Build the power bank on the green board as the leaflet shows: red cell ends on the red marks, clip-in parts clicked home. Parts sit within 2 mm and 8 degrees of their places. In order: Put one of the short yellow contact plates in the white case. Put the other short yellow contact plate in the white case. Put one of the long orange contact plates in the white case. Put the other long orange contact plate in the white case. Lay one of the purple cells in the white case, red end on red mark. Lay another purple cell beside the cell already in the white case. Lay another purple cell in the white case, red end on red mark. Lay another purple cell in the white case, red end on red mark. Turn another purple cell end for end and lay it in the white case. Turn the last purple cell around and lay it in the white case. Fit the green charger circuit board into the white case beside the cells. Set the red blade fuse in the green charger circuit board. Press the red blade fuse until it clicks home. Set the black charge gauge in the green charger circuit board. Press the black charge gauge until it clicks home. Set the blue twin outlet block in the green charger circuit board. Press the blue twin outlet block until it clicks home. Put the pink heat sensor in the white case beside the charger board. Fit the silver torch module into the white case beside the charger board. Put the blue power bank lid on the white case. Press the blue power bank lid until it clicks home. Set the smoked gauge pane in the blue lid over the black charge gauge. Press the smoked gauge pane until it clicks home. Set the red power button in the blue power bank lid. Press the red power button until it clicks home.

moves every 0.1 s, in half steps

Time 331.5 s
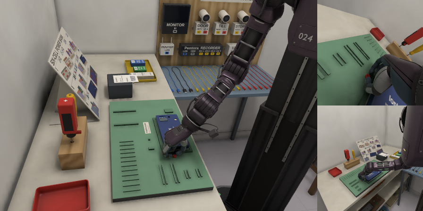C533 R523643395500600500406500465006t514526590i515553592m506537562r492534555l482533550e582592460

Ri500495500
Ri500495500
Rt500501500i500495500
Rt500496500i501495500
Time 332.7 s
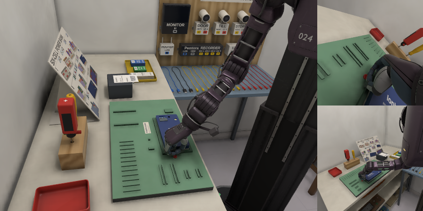C533 R523641395500600500406500465000t515532589i516542590m506537557r492534551l482533547e582592460

R500464498t500503500r500500498
R500464498i500497499r500500498l500501498
R500474500t500503500r500501498
Rt501503499
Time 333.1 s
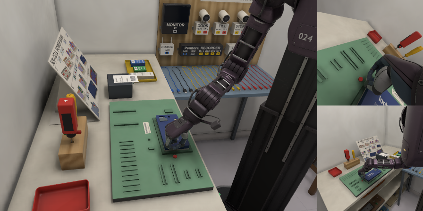C533 R523635395500600500406500465000t514533590i516542591m506537555r492535549l482534544e581591461

Rm500500499l500501499
Rt500502499i500498499m499500500l501500500
R502500498500498500500i500499499m500500501r499500501l500500501
R502500498500490500500t500498500i500503500m500500503
R502500498500478500500t500493501i499510501m500500504r500500503l500499503
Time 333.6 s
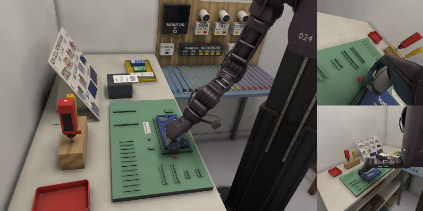C533 R523635395500600500408500461000t515532590i516544591m506537556r491535550l482534545e581591462

R502500498500460500500t500490502i498513501r500498504
R502500500500442500500t500492501m500498504
R502500500500424500500m500500504r500499503l500500501
R502500498500410500500l500500501
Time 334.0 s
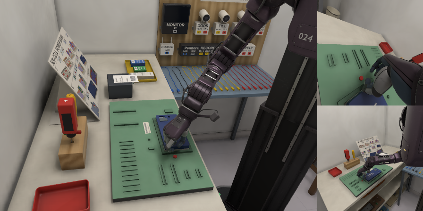C533 R524635395499600500426500433009t515523591i514555592m506536561r492533553l482533547e570586471

R502500496500406498500l500500501
R502502498500404498500r500500501l500500501
R502502500500406498500l500500501
R500500500500406498500
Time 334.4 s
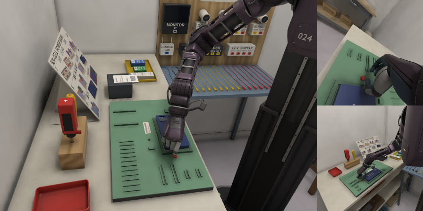C533 R524636394500600500487500401011t515523591i514556592m505537562r492533555l482533549e548572477

R500500500500404500500e425450469
R500500498500406500500l501500501
R504500496498404498500
R504498496500404498500
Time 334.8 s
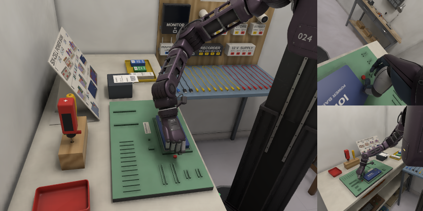C533 R524636394500600500547500412011t515523591i514556592m505537562r492533555l482533550e537565470

R504498496500404498500
R504500496500404500500
R504500496500404500500e474492416
R504500498500408500500e466476415
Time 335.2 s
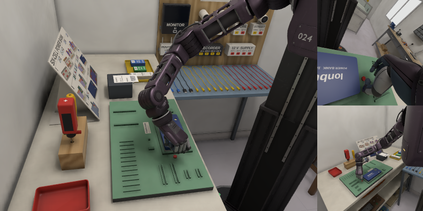C533 R524636394500600500587500450011t515523591i514556592m505537562r492533555l482533550e532566455

R502500498500418500500e464466421
R502500498500432500500e474468434
R502500500500452500500e481476452
R502500500500472500500
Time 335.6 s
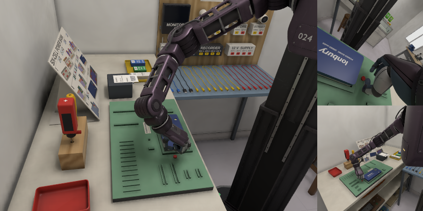C533 R524636394500600500600500497011t515523591i514556592m505537562r492533555l482533550e527560442

R502500500500488502500
hold
hold
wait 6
R504498502
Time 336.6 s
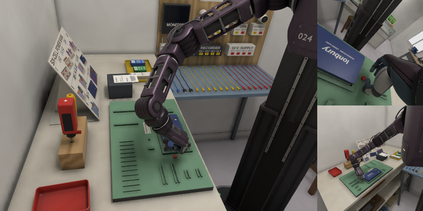C533 R524636393500600500600500500011t515523591i514556592m505537562r492533555l482533550e527559441

hold
hold
hold
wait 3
R504510500e497498488
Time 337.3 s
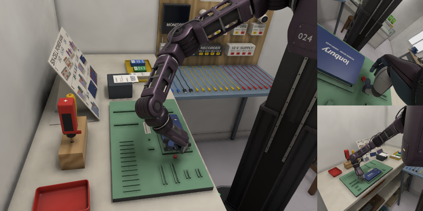C533 R525636394500600500600500500011t515523591i514556592m505537562r492533555l482533550e526559441

R506522497502498500500e502502482
R506528497e506506475
R506526495e508510477
R504520498500500500500e506504483
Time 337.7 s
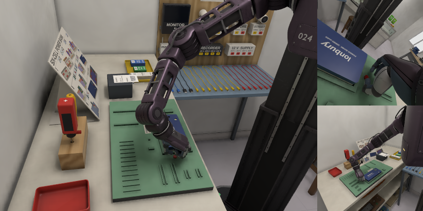C533 R525642393500600501600500501011t515523591i514556592m505537562r492533555l482533550e527560437

R504516500t500505500i501494500e503502486
R502508500e499498490
R502506500i501494500e499498494
Ri501494500
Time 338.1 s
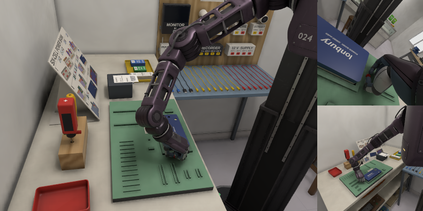C533 R525644393500600500600500501003t515527591i515550592m506537562r492533555l482533550e528560435

Ri501494500
Rt500497499i500498499
Rt500500498i500498498
Rt500503497i500497497m500500497r500500498l500500498
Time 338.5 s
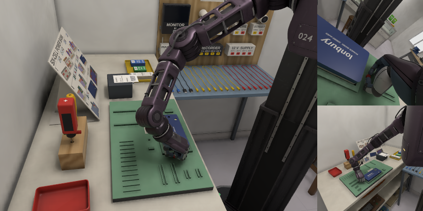C533 R525644393500600500600500501003t514526590i516547591m506537562r492533555l482533550e528560435

Rt501505498i501496498
Rr500500497
Ri501495498m500500497l500500498
R502494500t500504499r500500498
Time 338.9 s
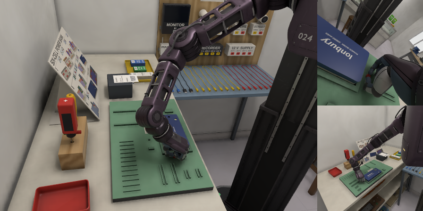C533 R525644393500600500600500501003t515526590i516547592m506537558r492533552l482533547e528560435

R502486500m500500497r500500498l500500498
R502478500
R502472500m500500498r500501498l500501498
R502466500
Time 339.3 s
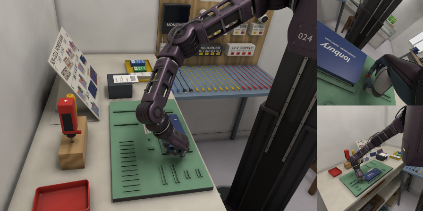C533 R525639393500600500600500501003t515526591i516546592m506537555r492534550l482534545e526558437

R502462500500502500500
R501464510500508500500
R500470526500516500500m500501499r500501499l500500499
R497478555500532500500
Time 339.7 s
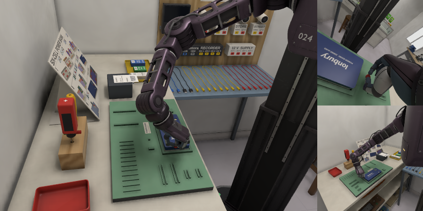C533 R525633396500600500600500494004t515526591i516546592m506538554r492534549l482534544e524555444

R495484579500546500500
R494488605500564500500e502460630
R492492623500574500500e513448641
R491496633500582500500
